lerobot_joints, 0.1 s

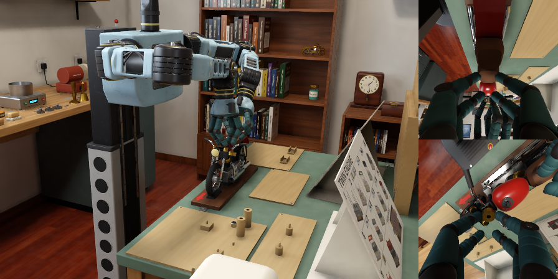R joints 95 29 -100 123 84 -87 41, 352 -74 983, 11 -8 -99, 60 80 0, 18, tips 19 -16 131, 19 18 131, -19 14 131, -19 -15 131. L joints 79 63 -97 132 -89 45 63, 338 46 972, 1 -62 -79, 100 1 1, 22, tips 18 19 130, 19 -19 130, -19 -13 128, -19 13 128. Torso joints 740. Base. Camera 803 -1242 1370, -38 88 -29, 91 40 2
{"right_j1.pos": 95.1, "right_j2.pos": 29.1, "right_j3.pos": -100.0, "right_j4.pos": 123.1, "right_j5.pos": 83.9, "right_j6.pos": -86.9, "right_j7.pos": 41.3, "right_grip.pos": 16, "right_thumb_x.pos": 18.5, "right_thumb_y.pos": -16.2, "right_thumb_z.pos": 131.4, "right_index_x.pos": 18.6, "right_index_y.pos": 18.2, "right_index_z.pos": 131.5, "right_middle_x.pos": -18.6, "right_middle_y.pos": 14.5, "right_middle_z.pos": 130.7, "right_ring_x.pos": -18.6, "right_ring_y.pos": -14.8, "right_ring_z.pos": 130.6, "left_j1.pos": 78.7, "left_j2.pos": 63.2, "left_j3.pos": -97.0, "left_j4.pos": 132.4, "left_j5.pos": -89.1, "left_j6.pos": 44.9, "left_j7.pos": 63.1, "left_grip.pos": 20, "left_thumb_x.pos": 18.4, "left_thumb_y.pos": 18.5, "left_thumb_z.pos": 129.7, "left_index_x.pos": 18.6, "left_index_y.pos": -19.5, "left_index_z.pos": 129.8, "left_middle_x.pos": -18.6, "left_middle_y.pos": -12.8, "left_middle_z.pos": 128.4, "left_ring_x.pos": -18.6, "left_ring_y.pos": 12.9, "left_ring_z.pos": 128.4, "t1.pos": 739.8, "forward.pos": 0.0, "left.pos": 0.0, "turn_left.pos": 0.0}

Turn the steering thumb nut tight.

{"right_j1.pos": 94.0, "right_j2.pos": 28.4, "right_j3.pos": -99.0, "right_j4.pos": 121.7, "right_j5.pos": 86.2, "right_j6.pos": -89.8, "right_j7.pos": 66.7, "right_grip.pos": 1, "right_thumb_x.pos": 18.5, "right_thumb_y.pos": -6.7, "right_thumb_z.pos": 127.9, "right_index_x.pos": 18.6, "right_index_y.pos": 5.3, "right_index_z.pos": 126.4, "right_middle_x.pos": -18.6, "right_middle_y.pos": 3.6, "right_middle_z.pos": 126.8, "right_ring_x.pos": -18.6, "right_ring_y.pos": -4.4, "right_ring_z.pos": 126.7, "left_j1.pos": 78.0, "left_j2.pos": 63.0, "left_j3.pos": -97.4, "left_j4.pos": 131.9, "left_j5.pos": -89.3, "left_j6.pos": 44.3, "left_j7.pos": 62.6, "left_grip.pos": 6, "left_thumb_x.pos": 18.3, "left_thumb_y.pos": 14.6, "left_thumb_z.pos": 129.2, "left_index_x.pos": 16.6, "left_index_y.pos": -13.9, "left_index_z.pos": 129.4, "left_middle_x.pos": -18.6, "left_middle_y.pos": -12.5, "left_middle_z.pos": 128.3, "left_ring_x.pos": -18.6, "left_ring_y.pos": 12.5, "left_ring_z.pos": 128.2, "t1.pos": 739.1, "forward.pos": -0.2, "left.pos": 0.0, "turn_left.pos": 0.0}
